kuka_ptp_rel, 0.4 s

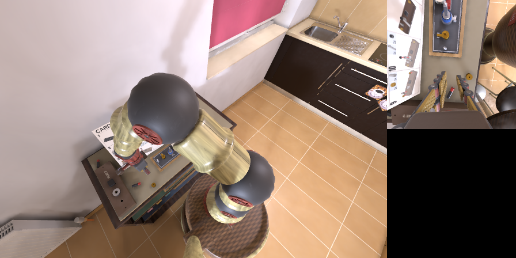R joints -38 6 33 112 -1 29 110, 375 271 104, 0 -1 -100, -95 -33 0, 27. Torso joints 253. Base. Camera 36 161 901, 47 -27 -84, -49 -87 0

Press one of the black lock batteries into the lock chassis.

PTP_REL {A1 -6.47, A2 4.54, A3 0.04, A4 -4.53, A5 0.20, A6 -0.06, A7 22.10}
